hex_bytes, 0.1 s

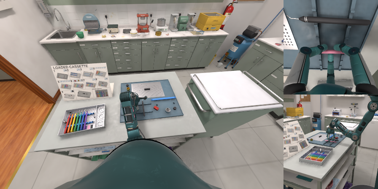R -62 663 396, 0 100 0, -36 0 -93, 22, tips 0 -19 152, 16 9 153, -17 10 153. Base. Camera 693, 0 78 63, 100 0 0

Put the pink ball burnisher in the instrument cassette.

800800800800800800DC58008008008008008008287E07FE800800800
